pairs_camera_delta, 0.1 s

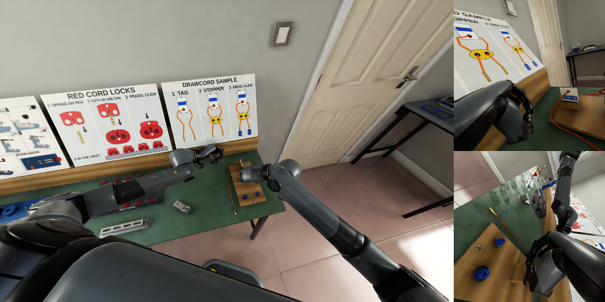R 89 124 686, -4 22 98, -100 -2 -4, 0, tips 17 39 107, 24 51 109, 6 45 63, -14 43 56. L -35 39 774, 52 49 70, -42 86 -30, 0, tips 16 -41 107, 24 -51 109, 6 -44 69, -13 -41 62. Base. Head 15 49. Camera 1455, 0 -66 -75

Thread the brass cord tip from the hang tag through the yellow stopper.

R: position x=+0 y=+0 z=+0 thumb thumb_x=+3 thumb_y=+5 thumb_z=-2 index index_x=+0 index_y=-7 index_z=-5 middle middle_x=+0 middle_y=+0 middle_z=+0 ring ring_x=+0 ring_y=+0 ring_z=+0 | L: position x=-1 y=-1 z=+1 rotation rx=-0.3 ry=+0.2 rz=+0.0 grip=+1 thumb thumb_x=+1 thumb_y=-1 thumb_z=-1 index index_x=+0 index_y=+1 index_z=-1 middle middle_x=+0 middle_y=+0 middle_z=+0 ring ring_x=+0 ring_y=+0 ring_z=+1 | base forward=+0 left=+0 turn_left=+0.0
